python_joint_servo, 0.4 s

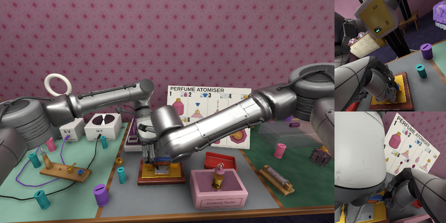R joints 102 43 -95 124 68 -91 132, 597 -58 889, 0 0 -100, 87 -49 0, 17, tips 16 34 134, 26 67 135, 7 67 135, -11 43 68. L joints 90 37 -72 79 131 -98 -96, 598 56 889, 0 0 -100, 94 35 0, 19, tips 16 -32 134, 25 -67 135, 6 -67 135, -11 -44 68. Torso joints 570. Base. Camera 148 -4 1299, 89 -4 -45, -5 -100 0
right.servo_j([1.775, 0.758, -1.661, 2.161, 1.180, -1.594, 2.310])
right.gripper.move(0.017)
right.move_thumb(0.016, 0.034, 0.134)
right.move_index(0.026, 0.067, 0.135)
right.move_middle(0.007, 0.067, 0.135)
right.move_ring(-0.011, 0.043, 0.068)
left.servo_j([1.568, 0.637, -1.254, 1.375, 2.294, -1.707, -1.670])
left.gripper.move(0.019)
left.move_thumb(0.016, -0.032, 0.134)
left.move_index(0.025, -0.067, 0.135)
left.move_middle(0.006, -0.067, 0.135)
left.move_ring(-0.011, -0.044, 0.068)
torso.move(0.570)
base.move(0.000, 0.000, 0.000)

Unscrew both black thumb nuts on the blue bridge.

right.servo_j([1.721, 0.936, -1.695, 2.240, 0.936, -1.191, 1.740])
right.gripper.move(0.002)
right.move_thumb(0.017, 0.048, 0.130)
right.move_index(0.025, 0.062, 0.133)
right.move_middle(0.006, 0.061, 0.133)
right.move_ring(-0.011, 0.044, 0.063)
left.servo_j([1.552, 0.831, -1.300, 1.618, 2.270, -1.254, -1.132])
left.gripper.move(0.003)
left.move_thumb(0.016, -0.043, 0.131)
left.move_index(0.024, -0.063, 0.133)
left.move_middle(0.006, -0.064, 0.134)
left.move_ring(-0.011, -0.044, 0.063)
